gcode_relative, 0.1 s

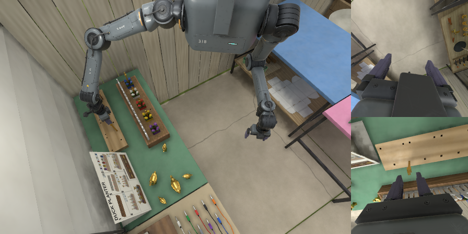R 333 -628 999, 0 0 -100, -77 -64 0, 36. L 300 300 978, 0 0 -100, 0 -100 0, 94. Base. Camera 809 -29 2117, -45 -13 -89, -18 98 -6

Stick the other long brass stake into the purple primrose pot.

T1 G91 G1 X0.7 Y-0.6 Z-10.1
